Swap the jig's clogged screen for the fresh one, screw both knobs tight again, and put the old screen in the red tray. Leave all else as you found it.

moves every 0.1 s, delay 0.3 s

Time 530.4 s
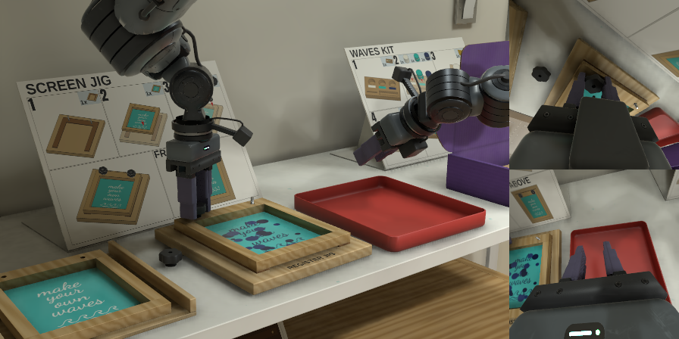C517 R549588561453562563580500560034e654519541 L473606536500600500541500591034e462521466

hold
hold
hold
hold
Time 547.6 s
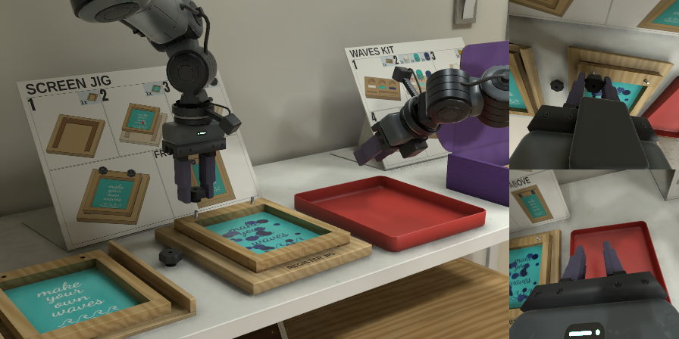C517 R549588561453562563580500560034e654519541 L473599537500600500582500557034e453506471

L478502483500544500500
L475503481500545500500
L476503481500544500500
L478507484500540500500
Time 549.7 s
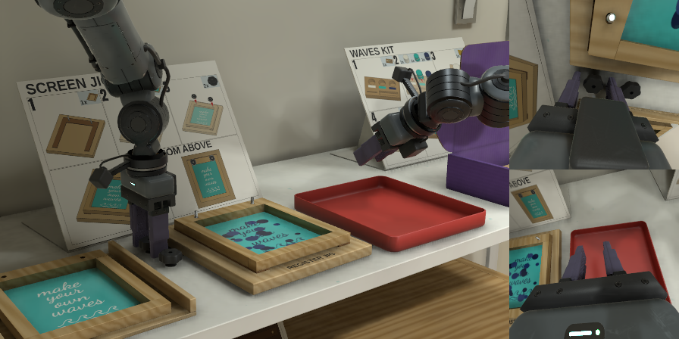C517 R549588561453562563580500560034e654519541 L455616523500600500559500419050e447505463

L498462498499505501480
L493470490497518504500
L488481484496532508500e491480495
L486488481497538510500e490481491
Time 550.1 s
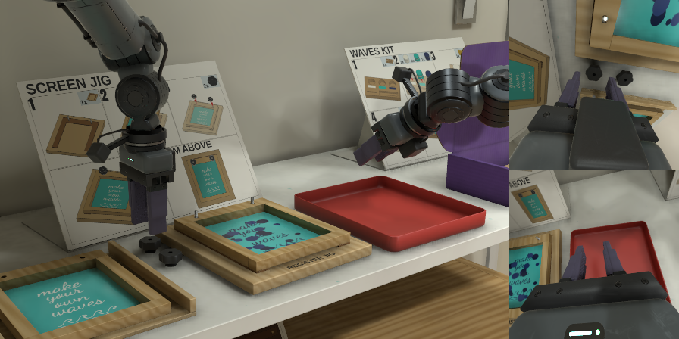C517 R549588561453562563580500560034e654519541 L454604522499600500557500418050e443500460

L485491481498540510500e490484488
L485492481499540511500
L485492483501540511500
L486492483503540510500
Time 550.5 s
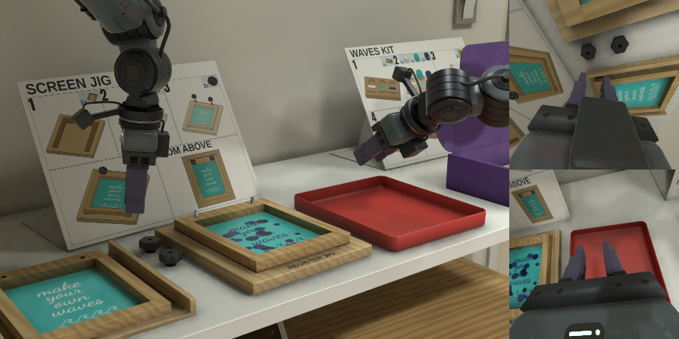C517 R549588561453562563580500560034e654519541 L449596516487599499512501401030e438491457

L487492484504540509500
L488491485506540509500
R499500500 L489492485507539507500e491486442
R493501496 L487494481509535506500e496486438
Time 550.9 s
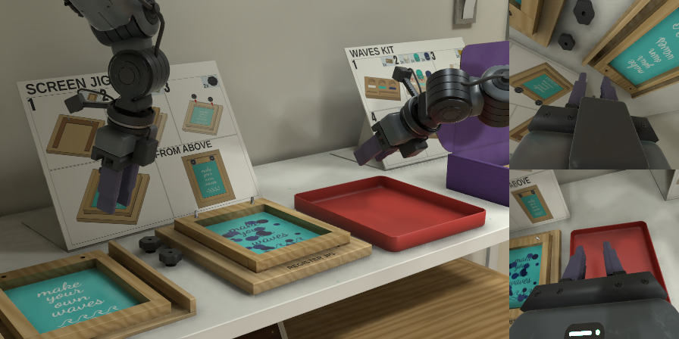C517 R549588561453562563580500560034e654519541 L443592508474596515451500413030e433485445

R485502491 L484495478512532506500e502490433
R475503485499499500500 L480499471514523506500e509498434
R466504480 L474504463515509506500e513501441
R461504477499500499500 L469508459516497507500
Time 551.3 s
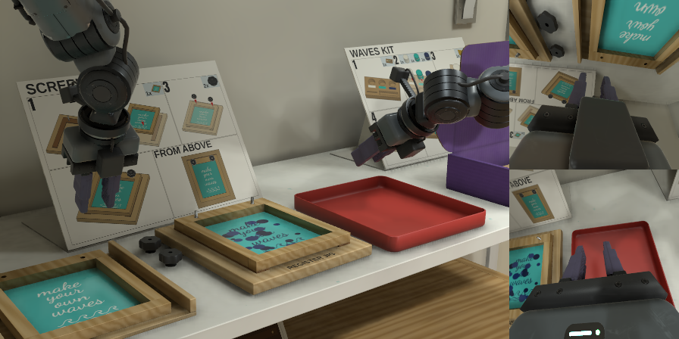C517 R547588560453562563580500560034e652520541 L437589500479589539412500452030e429479420

R458504474 L467510457515489507500
R461504477499500499500 L469511458514487506500
R465504480 L471510462513487506500
R472506484 L477511469510489506500e501513503
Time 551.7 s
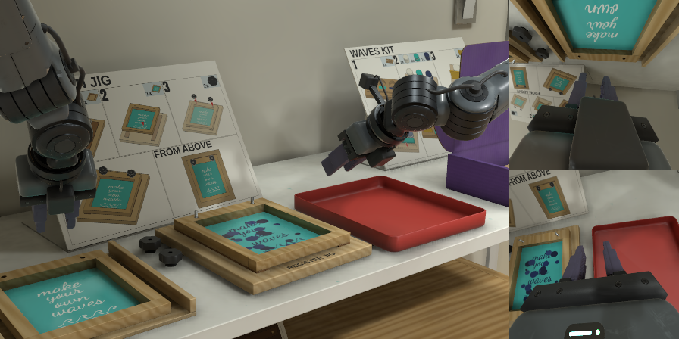C517 R534590552453563562580500560034e639527540 L427591486476578558407500463030e434479396

R480508488499500500500 L484512478507492505500e501517505
R489511493 L491514487504495503500
R495512497 L496514494502497501500
R499509499 L499510499
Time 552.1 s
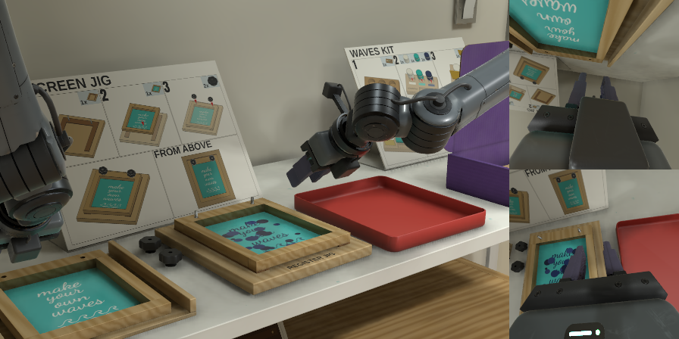C517 R517593543453564561580500560034e622532537 L414596468457563565417500445030e435482393

R500504499 L500505500
hold
L500501500
hold
